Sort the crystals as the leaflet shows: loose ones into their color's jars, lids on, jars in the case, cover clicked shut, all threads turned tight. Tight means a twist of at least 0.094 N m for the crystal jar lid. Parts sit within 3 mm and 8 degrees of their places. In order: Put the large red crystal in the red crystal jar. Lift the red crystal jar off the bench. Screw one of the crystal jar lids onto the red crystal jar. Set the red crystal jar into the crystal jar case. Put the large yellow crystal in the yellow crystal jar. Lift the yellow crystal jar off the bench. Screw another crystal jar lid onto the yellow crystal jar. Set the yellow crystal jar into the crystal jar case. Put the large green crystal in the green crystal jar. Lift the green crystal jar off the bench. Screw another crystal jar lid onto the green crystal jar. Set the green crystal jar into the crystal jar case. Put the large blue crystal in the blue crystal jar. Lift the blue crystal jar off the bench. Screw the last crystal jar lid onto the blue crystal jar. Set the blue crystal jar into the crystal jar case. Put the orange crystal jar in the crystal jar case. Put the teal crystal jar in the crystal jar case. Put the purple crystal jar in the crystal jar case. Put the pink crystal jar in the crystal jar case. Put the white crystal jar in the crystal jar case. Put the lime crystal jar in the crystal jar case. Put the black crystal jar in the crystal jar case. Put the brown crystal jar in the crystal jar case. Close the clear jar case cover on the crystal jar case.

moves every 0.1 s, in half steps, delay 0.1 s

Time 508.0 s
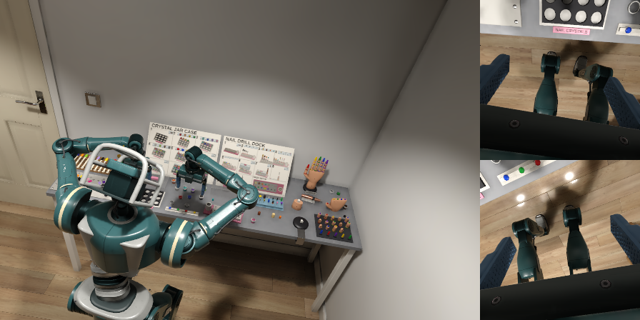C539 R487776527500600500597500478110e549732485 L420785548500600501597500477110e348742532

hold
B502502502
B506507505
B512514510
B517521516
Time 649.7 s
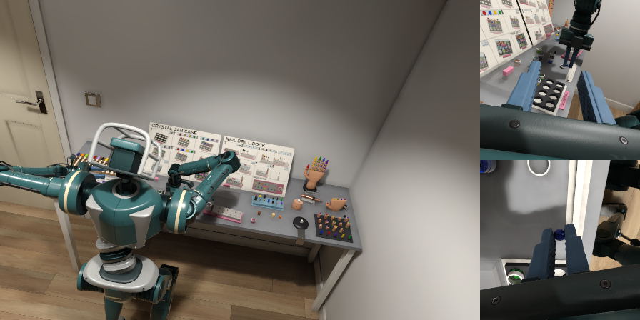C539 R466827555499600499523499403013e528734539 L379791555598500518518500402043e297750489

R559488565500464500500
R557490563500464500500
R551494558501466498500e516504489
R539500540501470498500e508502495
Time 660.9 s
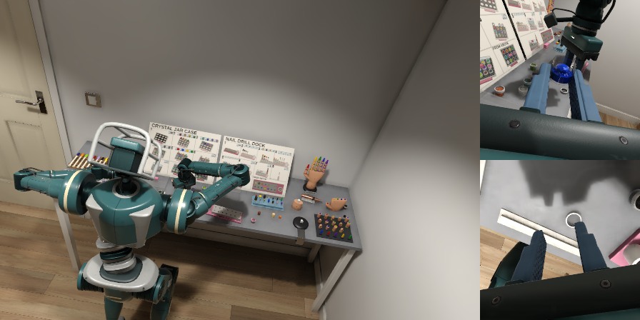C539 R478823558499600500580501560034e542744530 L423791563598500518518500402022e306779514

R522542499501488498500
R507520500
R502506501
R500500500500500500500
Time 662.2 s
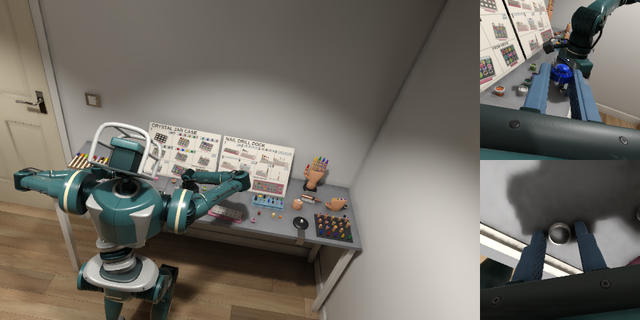C539 R482838558500600500575500566034e544752529 L423791563598500518518500402022e306779514

hold
R500500500500500500465
hold
hold
hold
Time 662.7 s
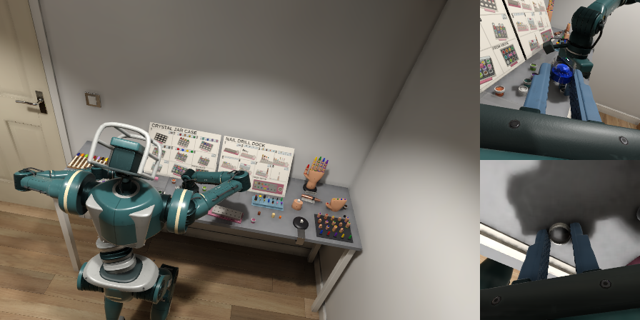C539 R482838558500600500575500566025e544752529 L423791563598500518518500402022e306779514

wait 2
R500482500
R497462501
R489446503501496503500
R476436501500492504500e496466500
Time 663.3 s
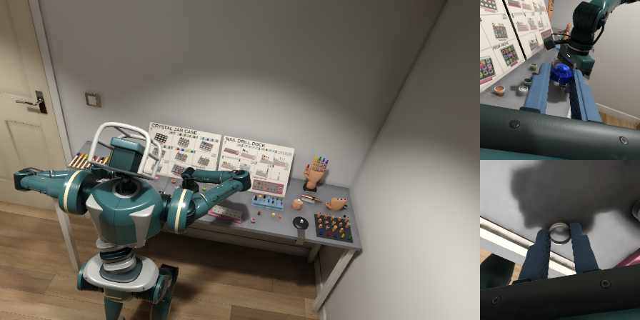C539 R481834558500600500575500566024e545751528 L423791563598500518518500402022e306779514

R454428502500492504500e479460515
R434426504500492504500
R421426506500490504500
R420428505500490504500
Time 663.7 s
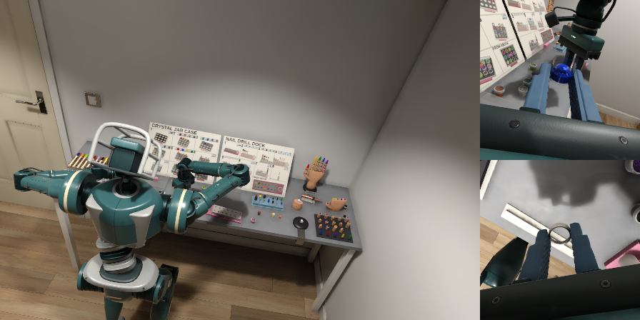C539 R470817559496600500571503571024e538741533 L423791563598500518518500402022e306779514

R420426505501492506500
R420426505501492506500
R420428505501490506500e439460526
R417430505501490506500
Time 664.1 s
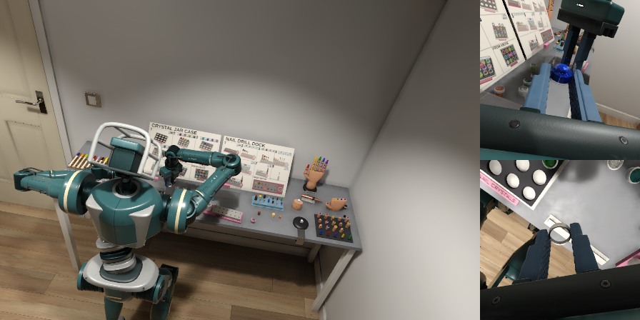C539 R455802560493600500566504575024e530736538 L423791563598500518518500402022e306779514

R417432505501492506500
R412436505502492504500
R410450505502492504500
R408464504501492506500e421482517
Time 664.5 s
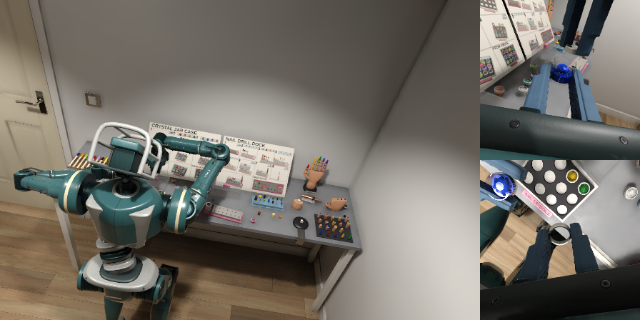C539 R436787561490599501561505579024e515728543 L423791563598500518518500402022e306779514

R427484504501492506500e436490512
R451500503501494503500
R477504502501496503500
R493502503
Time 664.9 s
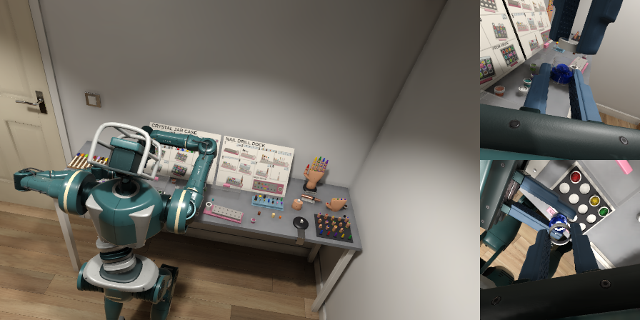C539 R420783561487599501556507583024e501726547 L423791563598500518518500402022e306779514

hold
R500502500
hold
hold
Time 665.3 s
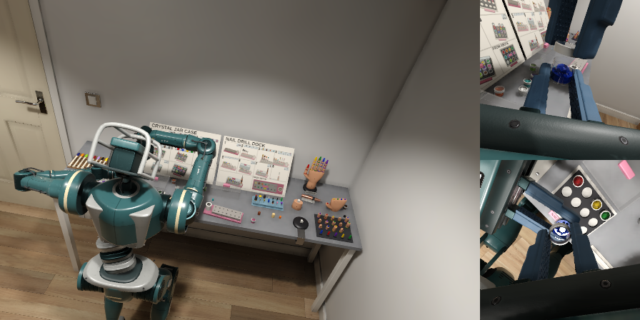C539 R419783562486599501555507583024e500727547 L423791563598500518518500402022e306779514

R506510499
R508518498
R503514499499500497500
R493506500499500494500
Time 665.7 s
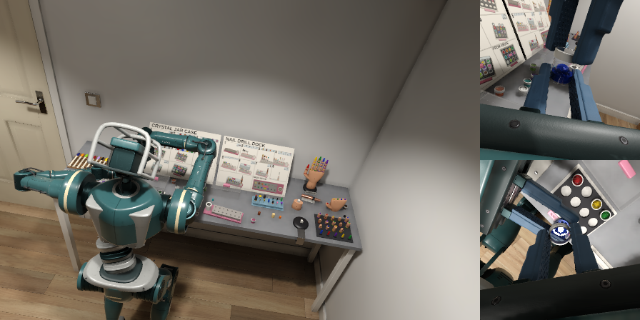C539 R420786562487599501555507583024e501728547 L423791563598500518518500402022e306779514

R493504500500500488500
R498502499499500483500
R501504498499500486500
R503506499499500490500
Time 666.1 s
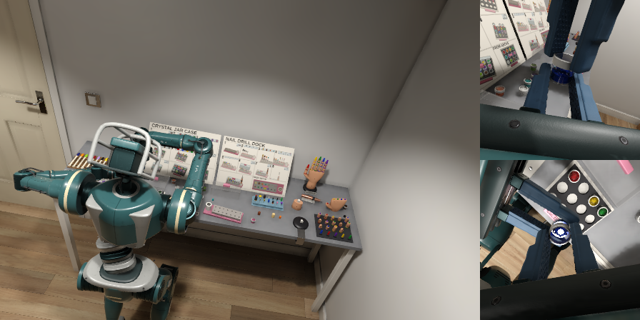C539 R420786562495600500556503583024e496727547 L423791563598500519519500402022e306779514

hold
hold
hold
R500502500498516499500
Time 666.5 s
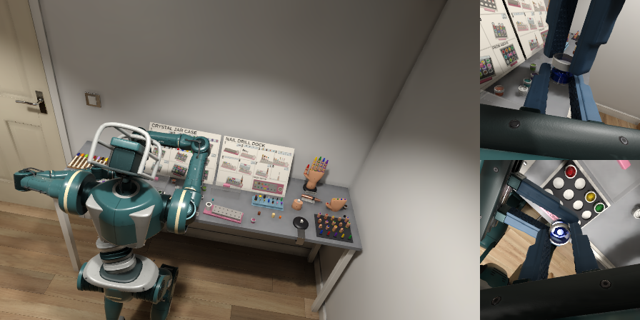C539 R420787562499600500556500583024e494726547 L423791563598500518518500402022e306779514

R500502500498536499500
R500500500500568500500e495480492
R500500500500596500500
R500502500500606500500
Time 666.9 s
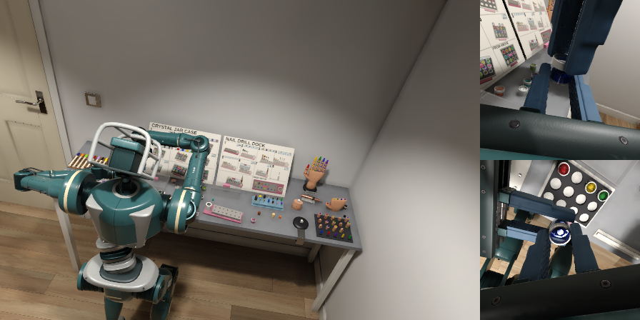C539 R420787562500600500583500556024e493724547 L423791563598500518518500402022e306779514

R500502500500608500500e492472486
R500500500500610500500
R500500500500610500500
R500500500500610500500e490470482
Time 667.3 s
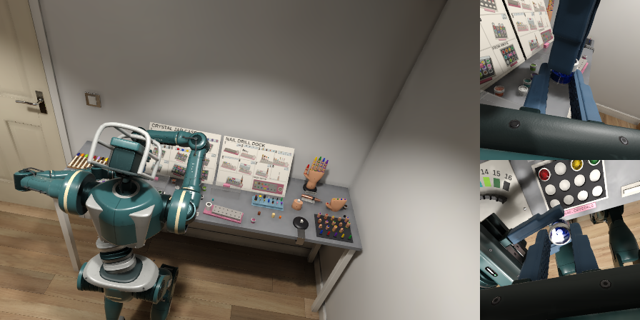C539 R420787562500600499597500477024e492718544 L423791563598500518518500402022e306779514

R500500500500610500500
R500500500502608501500
R500500500502608501500e484466476
R500500500500610500500
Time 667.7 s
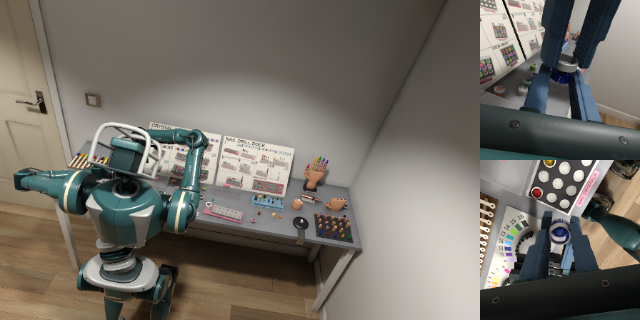C539 R420787562500600500549500413024e489712540 L423791563598500518518500402022e306779514

R500500500500610500500
R500500500502610501500e479468473
R500500500500606500500
R500498500500582500500
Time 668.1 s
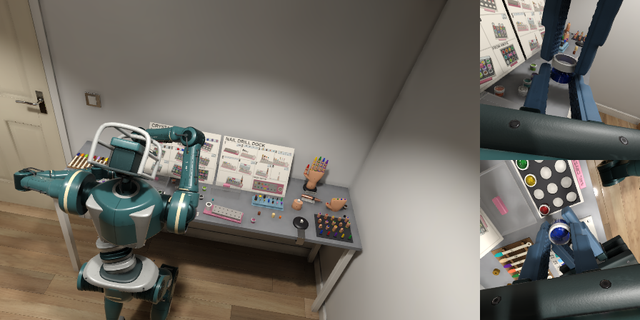C539 R420787562500600500469500405024e485705534 L423791563598500518518500402022e306779514

R499498502502556501500
R500500500500528500500
R500498500500510500500
hold
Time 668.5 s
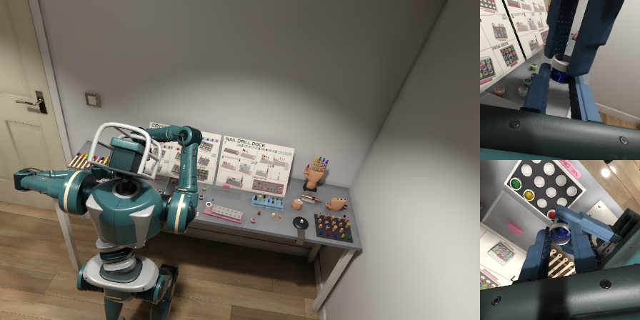C539 R420787561500600499437499422024e482702531 L423791563598500518518500402022e306779514

hold
R500500500500500500510
R500500500500500500509
hold
hold
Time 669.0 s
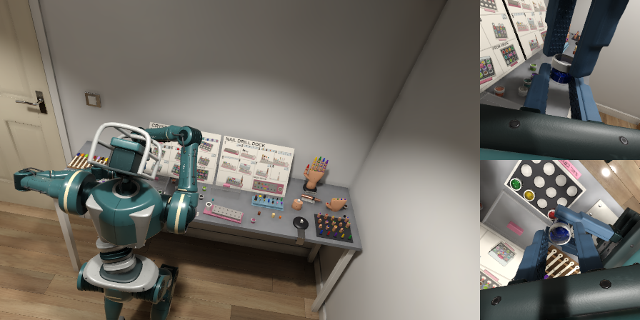C539 R420787562500600500437500422033e482702531 L423791563598500518518500402022e306779514

hold
hold
R500500500500454500500e509508508
R500500500500408500500
R502500501500390500500
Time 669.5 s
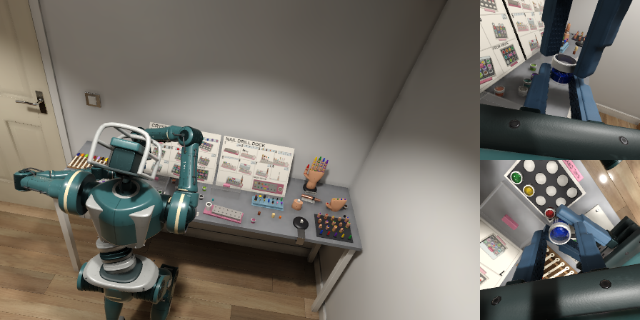C539 R420787561500600500467500406033e484704534 L423791563598500518518500402022e306779514

R500502500500390500500e521530527
R500502500500390500500
R500500500501390498500
R500500500501392498500e513530520
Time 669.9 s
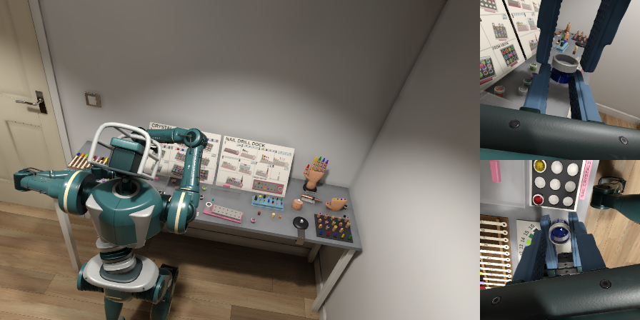C539 R420787562499600500538500408033e488709538 L423791563598500518518500402022e306779514

R500500500498390499500
R500500500498390499500
R500502500500392500500e509526515
R501502498500390500500
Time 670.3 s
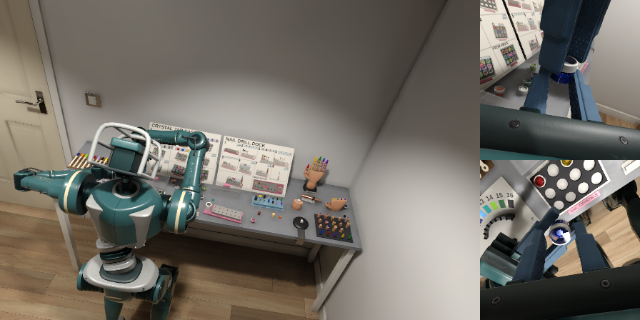C539 R420787562500600500594500466033e491717543 L423791563598500518518500402022e306779514

R501500498500390500500
R500500500500390500500e506526513
R499500502500394500500
R498500499501412498500
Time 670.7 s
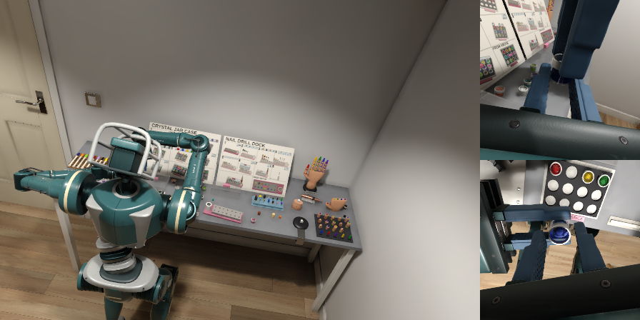C539 R420787562499600500589501546033e493722546 L423791563598500518518500402022e306779514

R500502500501438498500
R500500500500466500500
R500500500
hold
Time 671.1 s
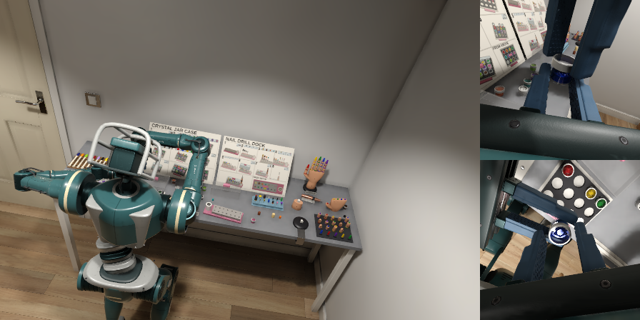C539 R420787562499600500564500577033e494726547 L423791563598500518518500402022e306779514

hold
R500500500500500500467
hold
hold
hold
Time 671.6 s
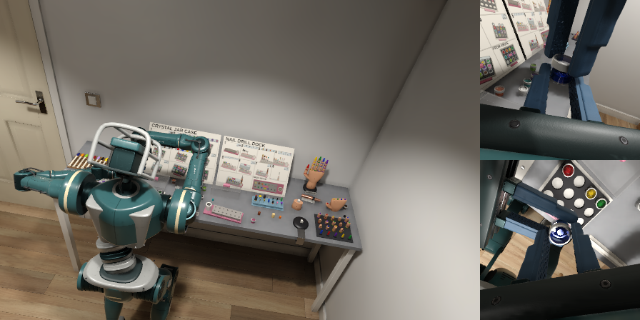C539 R420787562499600500564500577025e494726547 L423791563598500518518500402022e306779514

hold
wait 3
R500500500500544500500e494484494
R500500500500586500500
R500500500500600500500
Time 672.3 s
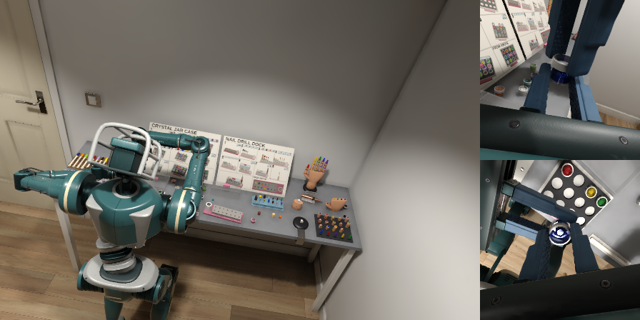C539 R420787562499600500573500568024e494725547 L423791563598500518518500402022e306779514

R500500500500602500500e493474489
R500500500500602500500
R500498500500602500500
R500500500500602500500e491472485
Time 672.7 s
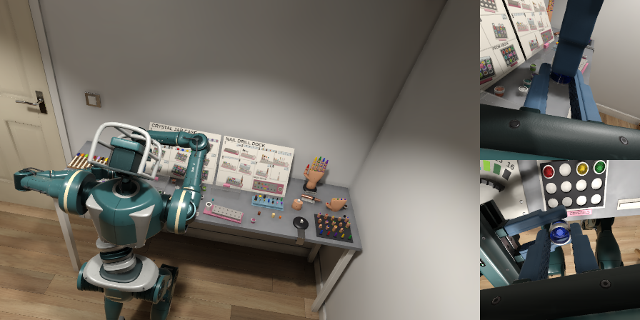C539 R420787562500600500600500498024e492719544 L423791563598500518518500402022e306779514

R500500500500604500500
R500498500500602500500
R500498500500602500500e487470480
R500498500500602500500
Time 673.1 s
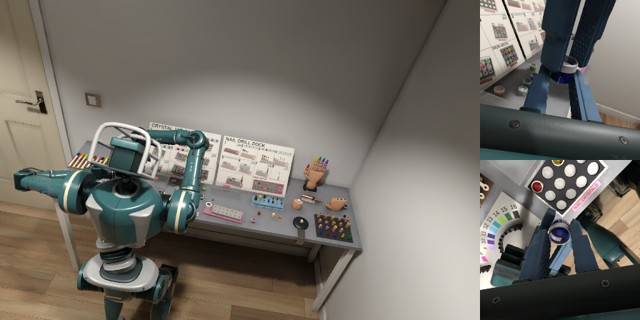C539 R420787562500600499570500429024e490714541 L423791563598500518518500402022e306779514

R500498500502600501500
R500498500502602501500e482468475
R500498500500602500500
R500498500500602500500
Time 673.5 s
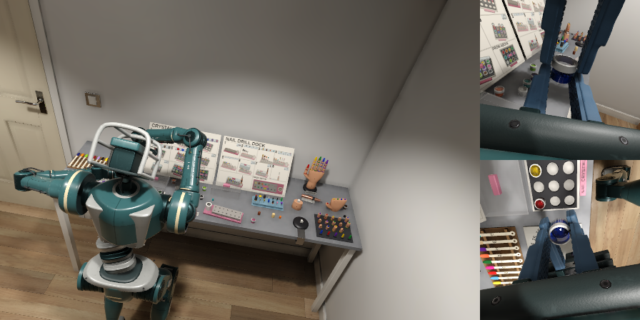C539 R420787562499600500500500400024e486707536 L423791563598500518518500402022e306779514

R500498500500598500500e477470472
R500498500500576500500
R500496500500548500500
R501498503500524500500
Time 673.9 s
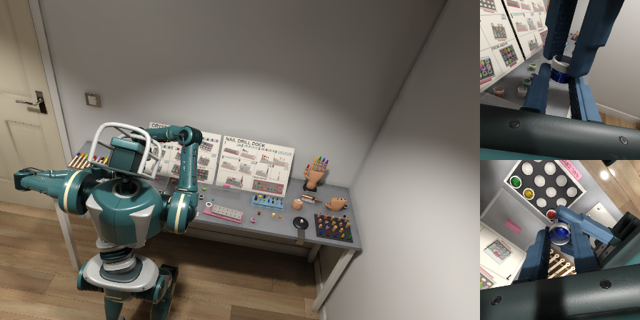C539 R420787561500600499437499422024e482702531 L423791563598500518518500402023e306779514

hold
R500498500
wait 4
R502496501
hold
hold
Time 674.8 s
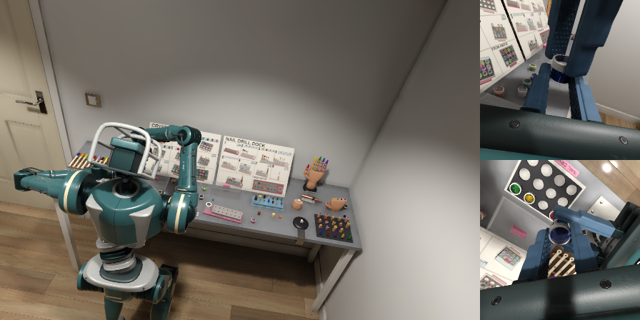C539 R420787562500600499430499429024e481701531 L423791563598500518518500402022e306779514

hold
L500502500500498500521
hold
L500500500500500500500
hold
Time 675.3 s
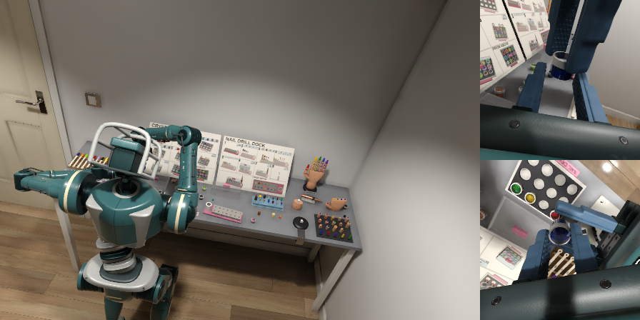C539 R420787562500600499429499429024e481701531 L423791563598500518518500402036e306780514

hold
hold
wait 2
L482500496
L458500493
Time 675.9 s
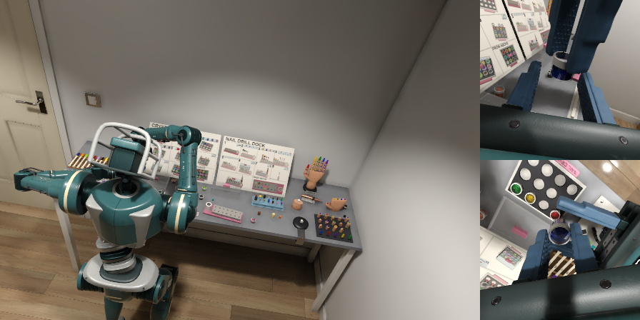C539 R420787562500600499430499429024e481701531 L423791563598500518518500402043e306779514

L428500486
R500502500500498500500 L407500483
R502510501500486500500 L397500481
R503524502500474500500 L394500482
